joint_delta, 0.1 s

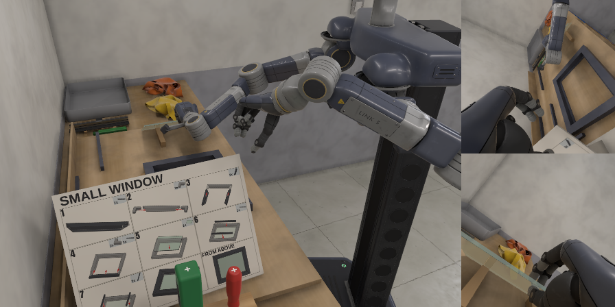R joints 3 70 -96 47 8 -111 114, 641 -231 122, 24 -64 -73, 25 -68 69, 3, tips 16 38 122, 23 57 124, 6 57 123, -10 42 59, -21 41 53. L joints 100 94 -62 115 121 -65 -49, 398 299 332, 42 8 -90, -46 87 -14, 49, tips 15 -15 124, 24 -78 125, 6 -79 125, -10 -40 66, -22 -39 59. Torso joints 623. Base. Camera 421 1057 749, 2 -86 -51, -100 -2 -1

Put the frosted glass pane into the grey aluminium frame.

R551542524552523501458497t501512496i500496499m500495498r500501498l500501499 L501500501499501499500499i500500500m500500500r500500500l500500500 B500500500
